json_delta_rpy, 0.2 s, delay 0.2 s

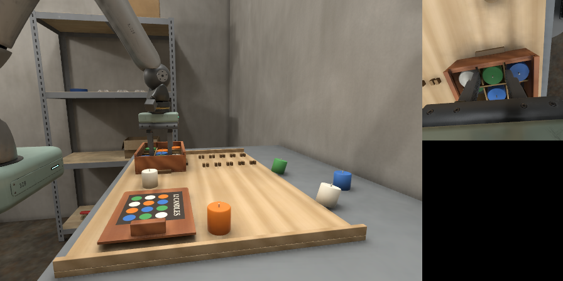R 430 132 866, 0 0 -100, -100 9 0, 44. Base. Camera 472 -553 1013, 16 97 -16, 99 -17 -1

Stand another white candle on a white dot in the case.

{"arm": {"position": {"x": -0.3, "y": -0.9, "z": 12.5}}}
